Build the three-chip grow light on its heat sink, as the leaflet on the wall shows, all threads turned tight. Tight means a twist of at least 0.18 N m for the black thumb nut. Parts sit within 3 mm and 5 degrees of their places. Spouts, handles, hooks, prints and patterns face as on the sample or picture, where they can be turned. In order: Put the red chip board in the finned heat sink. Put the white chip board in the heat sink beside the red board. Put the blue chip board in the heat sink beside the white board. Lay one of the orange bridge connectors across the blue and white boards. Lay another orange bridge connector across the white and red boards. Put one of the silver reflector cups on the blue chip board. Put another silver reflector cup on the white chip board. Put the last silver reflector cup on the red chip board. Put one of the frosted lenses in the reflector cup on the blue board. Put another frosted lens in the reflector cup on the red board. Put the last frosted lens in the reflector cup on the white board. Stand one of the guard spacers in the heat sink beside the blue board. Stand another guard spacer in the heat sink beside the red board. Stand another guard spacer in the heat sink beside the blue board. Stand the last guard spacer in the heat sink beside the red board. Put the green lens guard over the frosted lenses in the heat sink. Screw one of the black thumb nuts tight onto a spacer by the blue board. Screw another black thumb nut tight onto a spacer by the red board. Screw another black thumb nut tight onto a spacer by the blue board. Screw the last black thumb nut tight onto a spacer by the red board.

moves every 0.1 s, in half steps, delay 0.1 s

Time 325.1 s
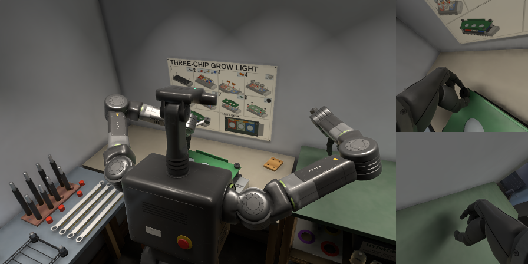C533 R637686482500600500599500510020t515522624i515572626m506543574r490540566l479539560e608626400 L472697524499600502545502411013t515473624i515435626m507455563r490458556l478459551e408626497

Lt502489498r500499499
hold
hold
L498502499498500499500t501490498i501510497
L498504499t500491498i501509497
L498508499496500499500t500492498
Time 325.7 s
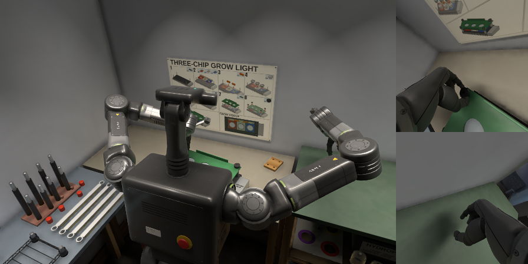C533 R637686482500600500599500510020t515522624i515572626m506543574r490540566l479539560e608626400 L473697524499600502545502411013t516473624i515435625m507455563r490457556l478459551e408626497

L498506499496506499500i501508498
L498504499498542499500e464502489
L500500500500580500500t500493498m500500501r500500501
L498500499501604498500e406512466
L498500499501608498500i501508498
